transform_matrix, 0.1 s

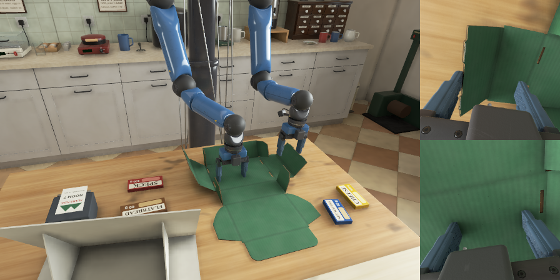R 509 -33 15, 1 0 -100, 2 -100 0, 93. L 483 225 73, 0 -5 -100, 2 -100 5, 81. Base. Camera 1283 -340 683, -82 23 -52, 26 97 2
right matrix: 1.000 0.018 0.007 0.509 0.018 -1.000 0.000 -0.033 0.007 0.001 -1.000 0.015; gripper: 0.093
left matrix: 1.000 0.020 0.002 0.483 0.020 -0.999 -0.048 0.225 0.001 0.049 -0.999 0.073; gripper: 0.081
base: 0.000 0.000 0.000

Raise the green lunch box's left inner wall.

right matrix: 1.000 0.026 0.000 0.506 0.026 -1.000 -0.001 -0.032 0.000 0.001 -1.000 -0.003; gripper: 0.094
left matrix: 1.000 0.019 -0.001 0.485 0.019 -0.997 -0.070 0.251 -0.002 0.070 -0.998 0.060; gripper: 0.080
